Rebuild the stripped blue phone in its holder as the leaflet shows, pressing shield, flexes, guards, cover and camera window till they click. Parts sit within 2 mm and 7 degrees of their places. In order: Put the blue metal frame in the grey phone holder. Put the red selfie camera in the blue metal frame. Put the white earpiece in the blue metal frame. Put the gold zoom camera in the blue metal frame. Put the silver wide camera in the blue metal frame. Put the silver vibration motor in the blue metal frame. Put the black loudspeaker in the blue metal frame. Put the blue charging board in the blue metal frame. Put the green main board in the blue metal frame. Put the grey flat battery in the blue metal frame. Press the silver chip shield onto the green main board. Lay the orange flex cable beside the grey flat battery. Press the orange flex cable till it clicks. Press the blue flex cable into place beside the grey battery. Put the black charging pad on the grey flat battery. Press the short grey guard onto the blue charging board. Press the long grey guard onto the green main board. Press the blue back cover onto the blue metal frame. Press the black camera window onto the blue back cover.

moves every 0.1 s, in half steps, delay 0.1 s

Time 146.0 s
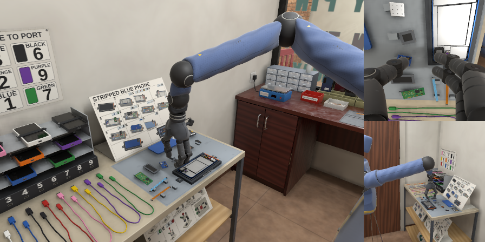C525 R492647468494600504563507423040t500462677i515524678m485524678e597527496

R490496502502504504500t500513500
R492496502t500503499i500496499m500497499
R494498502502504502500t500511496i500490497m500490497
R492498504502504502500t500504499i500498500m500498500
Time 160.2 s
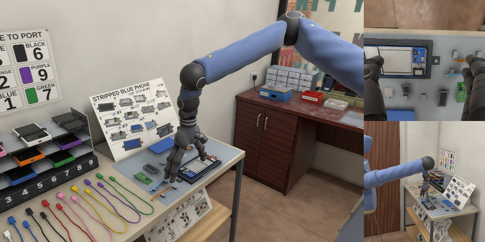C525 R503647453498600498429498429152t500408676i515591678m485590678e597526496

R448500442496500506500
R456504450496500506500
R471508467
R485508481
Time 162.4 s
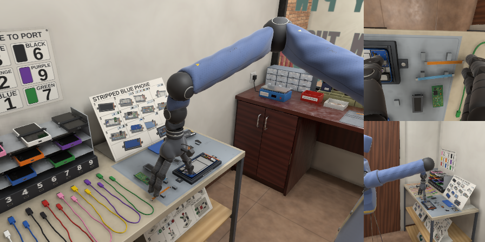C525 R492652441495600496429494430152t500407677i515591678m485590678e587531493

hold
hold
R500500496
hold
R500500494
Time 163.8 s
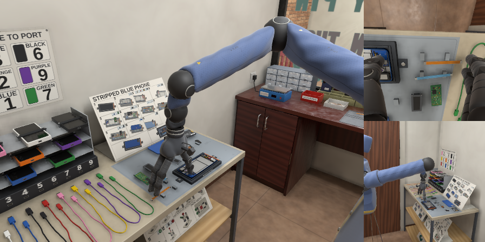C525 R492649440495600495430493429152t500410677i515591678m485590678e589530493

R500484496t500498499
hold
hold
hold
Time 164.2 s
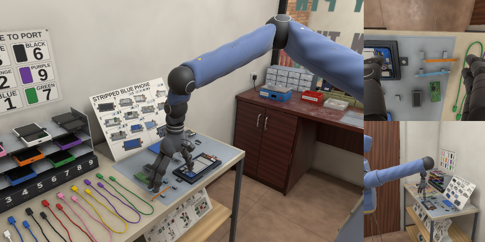C525 R492647440495600495429493430152t500408676i515591678m485590678e589529493

hold
hold
hold
R500500498
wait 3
R498496498500494500500t500509500i500491500m500492499
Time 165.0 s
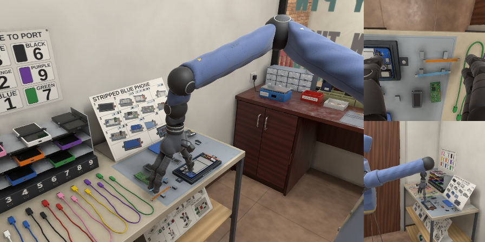C525 R492647440495600495429493430152t500408676i515591678m485590678e589529493

R496496500500486500500t500513500i500487500m500488499e498494496
R492498502500476498500t500512500i500488500m500489499
R488498502500466498500t500509500i500489500m500489500
R486498503498462498500t500507500i500488500m500488500
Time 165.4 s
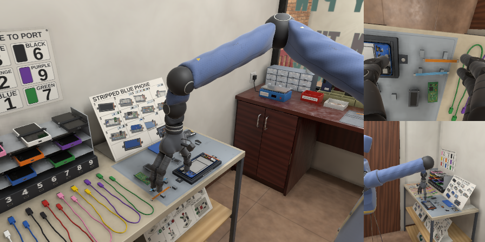C525 R491647441497600494439493421134t500421677i515577678m485578678e587527491

R486498505500460498500t500506500i500488500m500488500
R486498503500460498500t500506500i500488500m500488500e481486483
R486496503500460498500t500507500i500488500m500488500e477484479
R486496503500460498500t500507500i500488500m500488500e479486481
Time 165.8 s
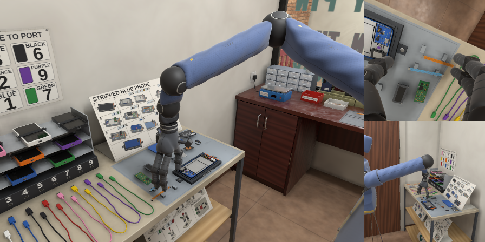C525 R487647442500600493465493406111t500429677i515562678m485563678e583524487

R486498503500460498500t500508500i500488500m500488500
R486498503500458498500t500509500i500488500m500488500
R486498505502460498500t500509500i500488500m500488500
R486496503502460498500t500510500i500488500m500488500
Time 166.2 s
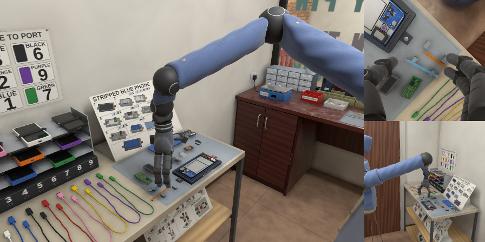C525 R485647444504600493495493400087t500439677i515548678m485548678e579521483

R486496503502458498500t500510500i500488500m500488500
R486498503502458498500t500510500i500488500m500488500e473484471
R486498501502460498500t500511500i500488500m500488500e473482469
R486496503502460498500t500512500i500488500m500488500e475484471
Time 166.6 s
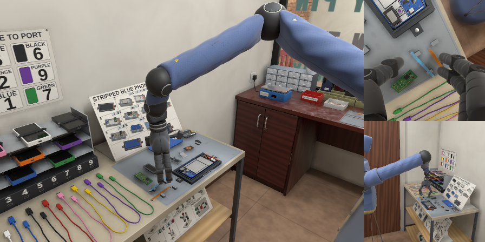C525 R482647445507600496526494404060t500451677i515534678m485534678e573517477

R486498503502460498500t500512500i500488500m500488500e475486471
R486498503502460498500t500513500i500495500m500495500
R484496503502460500500t500513500i500494500m500495500
R486496503502460500500t500513500m500496500
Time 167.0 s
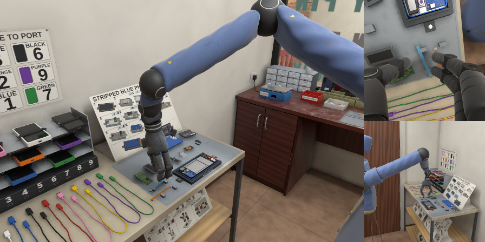C525 R479647446509600499553494416034t500466677i515522678m485523678e569513471

R488498502502460498500t500503499i500497499m500497499
R486498503502460498500t500511496i500490497m500489497
R486498503502458500500t500503499i500498500m500499500
R486498503502458500500t500512497i500493498m500493498e481482469
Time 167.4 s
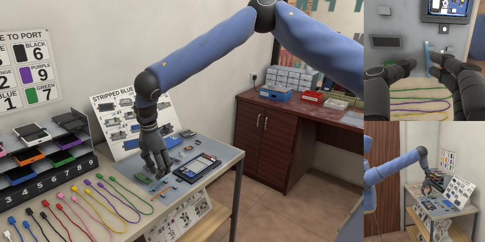C525 R476647448510599503576494435015t500478675i515515677m485516677e565510465

R488498504504460500500t500499502i500505502m500504502e481482469
R486496501504460500500t500502500i500499500m500499500
R486496503502458500500t500497502i500505501m500505501
R486498503502460500500m500503501
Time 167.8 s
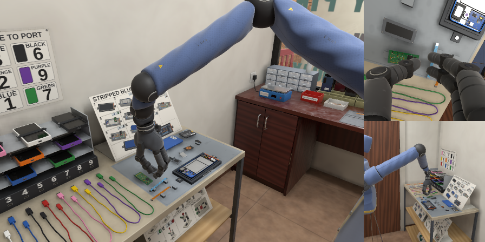C525 R473647449509599507592495462013t500481675i515516678m485516677e562506459

R488498504504460500500e490504492
R488496504504460500500e496512504
R488498504502460500500
R488498504502458500500
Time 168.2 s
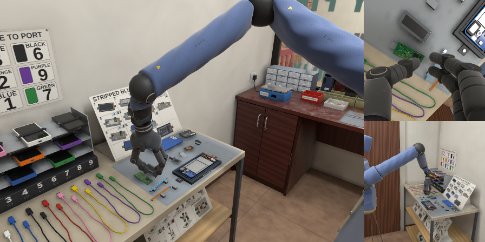C525 R470647450506599511599495491017t500480676i515519678m485519678e561506457

R486498503502458502500e498504500
R486496503502460502500e503516516
R488498506502460502500
R488498504502460502500
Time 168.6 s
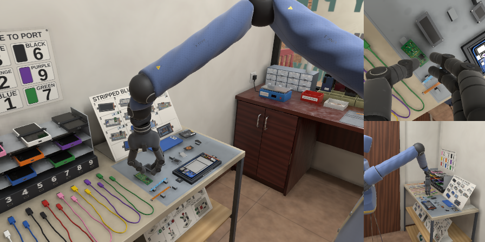C525 R467647452502599513598496522017t500480676i515519678m485519678e561506458

R488498502502460502500
R488496502502460502500e504510512
R488496506502458502500e505518520
R488500508502458502500e505512514
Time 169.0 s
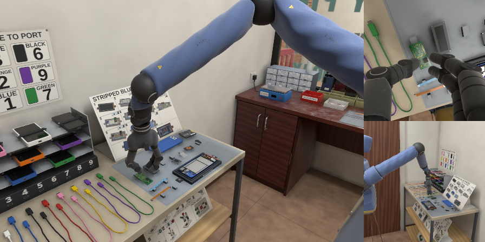C525 R464647453496599514587496550017t500480676i515519678m485519678e563506459

R488500504502460502500
R488504502502464502500
R490508502502468502500e501516516
R494514502500476502500e501530526
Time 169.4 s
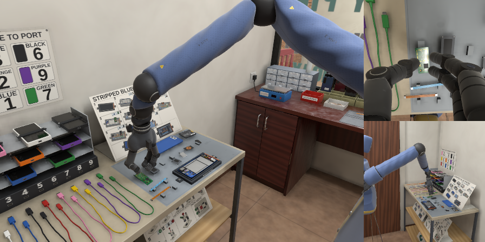C525 R461648454491599514569496572017t500480676i515519678m485519678e563506461

R496516502500486502500e501532524
R498512500e495526514
R500506496
R500502496
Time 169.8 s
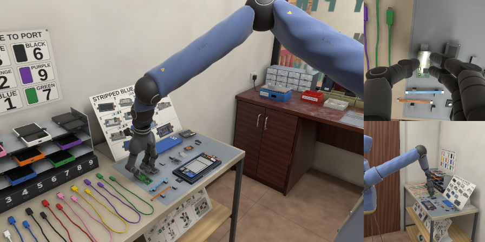C525 R460651455489599513562497578017t500480676i515519678m485519678e564510464

hold
hold
R500494498
R500488498
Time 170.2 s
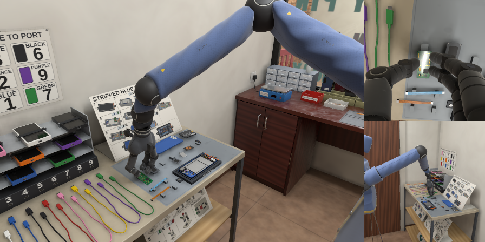C525 R460651455489599513562497578017t500480676i515519678m485519678e564510464

R500482496500508498500
R502482496498520498500
R500486494496538498500
R500492494496554496500
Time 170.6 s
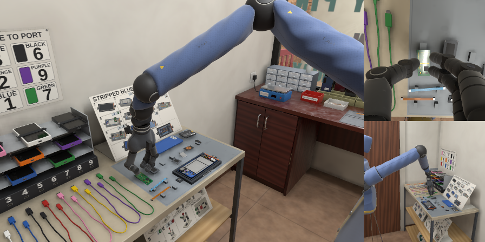C525 R461648454492599512573497568017t500480676i515519678m485519678e564510464

R500496494494564496500
R502498494492566496500
R504498496492568498500
R504498494494568498500
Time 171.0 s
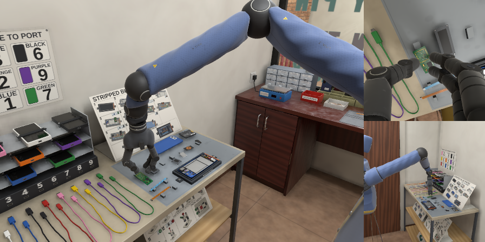C525 R461648454500600509597498526017t500480676i515519678m485519678e561517466

R504498496494568500500
R502498496492568500500e499536520
R504498496492568502500
R504500494494568502500
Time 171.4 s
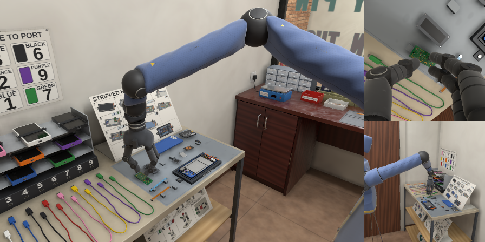C525 R462648453502600502597498475017t500480676i515519678m485519678e562524471

R504498494494568504500
R504498494494568506500
R504498496494568506500
R504500494496568506500e521534531
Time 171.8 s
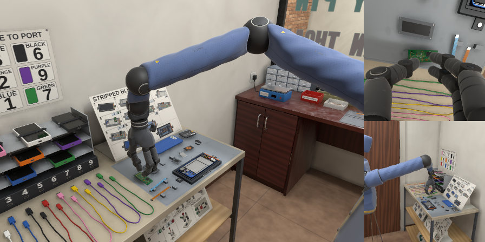C525 R463648452499600497573499431017t500480676i515519678m485519678e567532479

R504498494496568506500
R504498492496568508500
R506498494498568508500
R506500494500568508500e517520519
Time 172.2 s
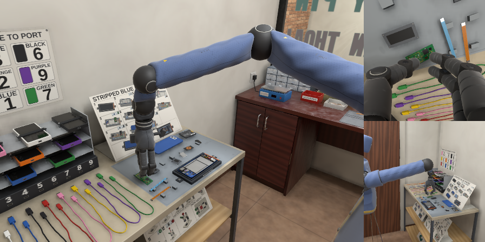C525 R464648452492600497530500405017t500480676i515519678m485519678e573538485

R504498492500568508500e510492504
R504496492500568508500e508490502
R504496492502568508500e506506506
R504500492502568508500e498498498
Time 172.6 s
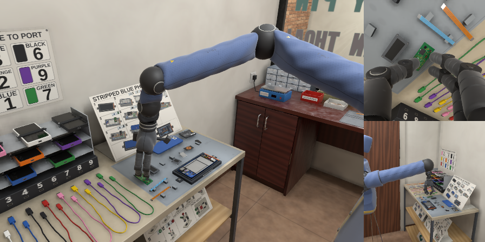C525 R465648451486599503480500402017t500480676i515519678m485519678e575537487

R502502492504564506500e489482486
R502504492504556506500e485490485
R502508494504542504500
R502512496502524502500
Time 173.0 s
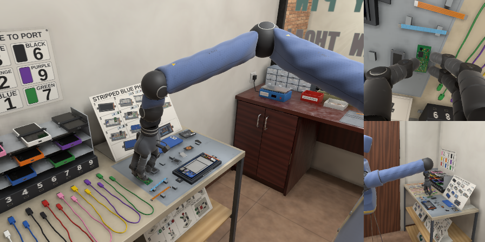C525 R465649450485598511442500418017t500480676i515519678m485519678e573535484

R502512496502510500500
R500508498
R500502496500500500500
hold
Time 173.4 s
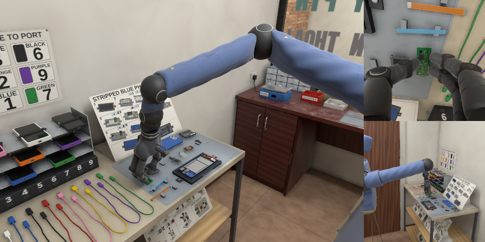C525 R465652450485598512438501421017t500480676i515519678m485519678e572536484

R500498498
hold
hold
R498504498500500498500
R498512498
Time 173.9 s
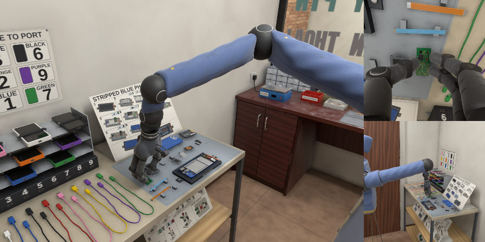C525 R465652450485598512439501421017t500480676i515519678m485519678e572536484

R498514498500500498500
R500512498
R500506498
R500504498
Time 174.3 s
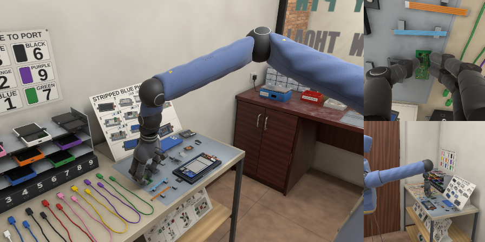C525 R465655450486598512439501421017t500480676i515519678m485519678e571538484

hold
R500500498
hold
hold
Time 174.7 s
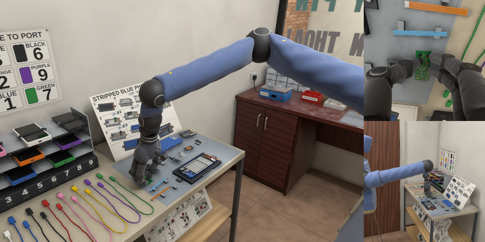C525 R465655450486598512439501421017t500480676i515519678m485519678e571539484

hold
Rt500504500i500497501m500495500
Rt500505500i500496501m500494500
hold
Rt500501500i500499500m500499500
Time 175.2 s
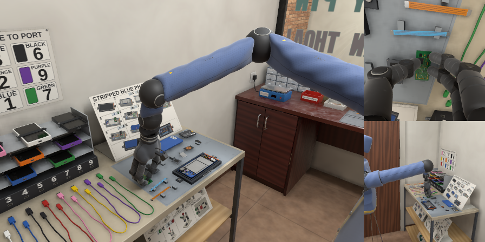C525 R465655450486598512438501421010t500483676i515517678m485515679e571539484

Rt500503499i500497499m500497499
hold
Rt500504499i500496499m500496499
hold
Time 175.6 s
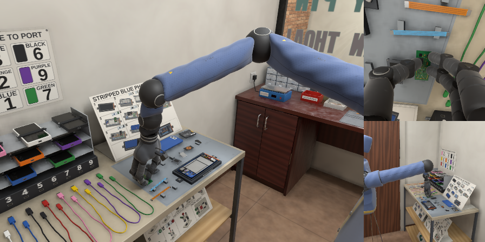C525 R465655450486598512438501421009t500484677i515516678m485515679e571539484

hold
R500494498
R502488498
R512478502t500503499i500497499e510484502
R526470509498500498500e522460503
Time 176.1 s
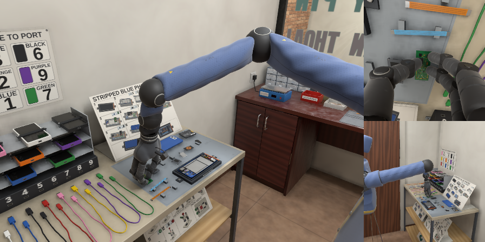C525 R465654450486598512439501421009t500484677i515516678m485514679e572537484

R547468518496502496500e538450510
R567472527496502496500e555464524
R583484533494502496500e570484539
R589492538494502494500
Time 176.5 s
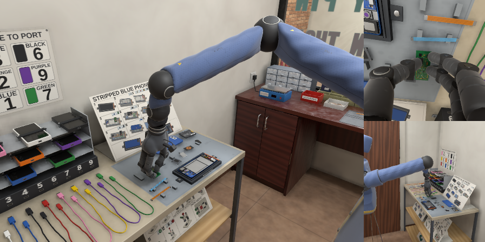C525 R477648455488599510438501422009t500484677i515516678m485514679e584528489

R591496538494502494500
R589496536494502494500
R589496536492502492500e577502537
R587498538494504492500e575500533
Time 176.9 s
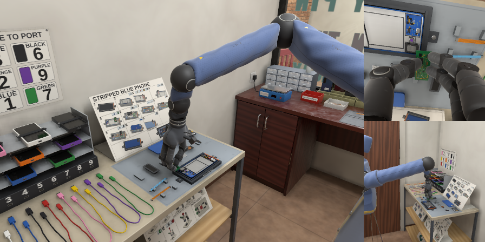C525 R496648464492599506437500423009t500484677i515516678m485514679e601528498

R589498538494504494500e579504531
R589498538494502494500e581506529
R583498535494502494500e575506525
R573500531494502494500e561508518
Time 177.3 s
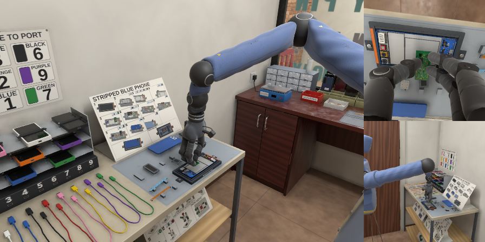C525 R515648473496600502435499424009t500484677i515516678m485514679e619528504

R553504520496502494500
R534508511
R514506505
R504504500500500498500
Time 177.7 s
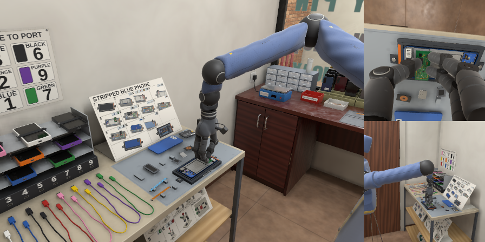C525 R525649477499600500434499425009t500484677i515516678m485514679e626529507

hold
R498500498
hold
hold
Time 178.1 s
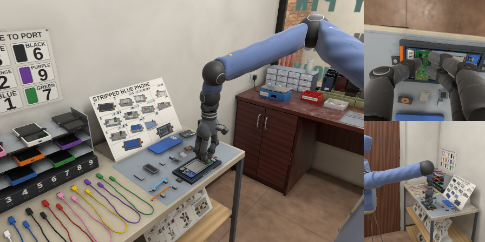C525 R526650477499600499434499425009t500484677i515516678m485514679e625530507

R500500498
R500504498500502498500
R498506498
R498504496500500500500
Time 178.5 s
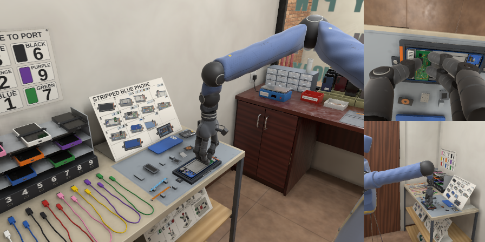C525 R525651477500600499433500425009t500484677i515516678m485514679e624530507

hold
hold
R500498498
hold
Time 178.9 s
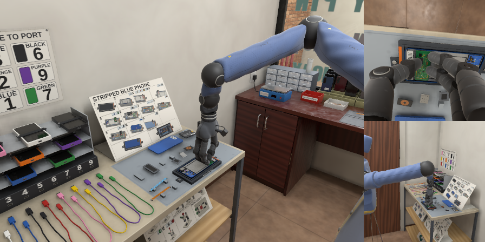C525 R525652477500600499434499425009t500484677i515516678m485514679e625531507

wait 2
Rt500503499i500498499m500498499
Rt500500499i500500499m500500499
Rt500498499i500502499m500503499
Rt500497500i500502500m500504500
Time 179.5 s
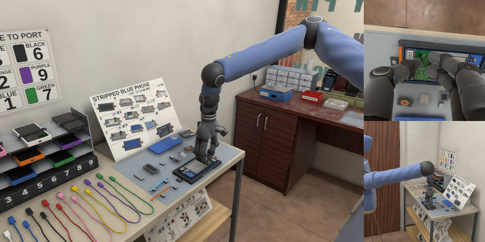C525 R525652477500600499434499425009t500483677i515516678m485514678e625531507

Rt500497500m500504500
hold
Rt500498500m500501500
hold
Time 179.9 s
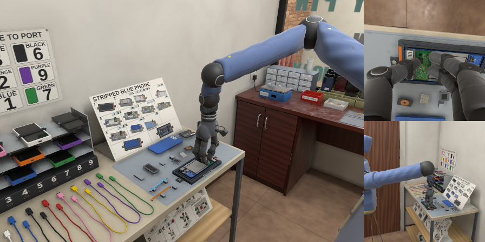C525 R525652477500600499434499425015t500481676i515518678m485518678e625531507

R500496498
R500494498
R500492498t500500501
R500490496
R500490496
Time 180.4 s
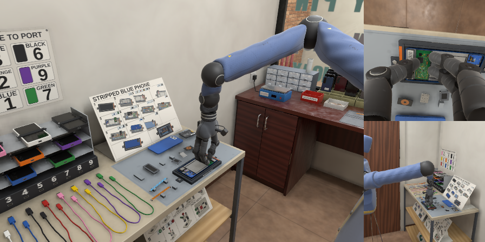C525 R525651477500600499434499425016t500480677i515518678m485518678e625530507

hold
hold
hold
R500494498t500492500i500508500m500508500
R498490500t500484500i500517500m500516500
